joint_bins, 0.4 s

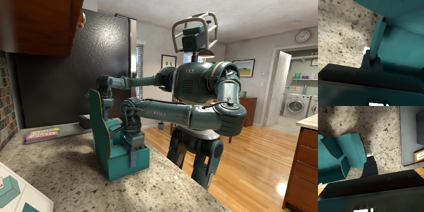R joints 80 36 -79 91 79 -98 53, 500 -179 1031, 1 -7 -100, 2 -100 7, 0. L joints 66 37 -73 92 71 -92 53, 490 175 957, 1 1 -100, 2 -100 -1, 8. Torso joints 483. Base. Camera 672 625 1266, -54 -82 -19, -84 54 3

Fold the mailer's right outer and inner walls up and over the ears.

135 100 132 119 137 127 148 2 128 128 128 128 128 128 128 0 128 128 128 128
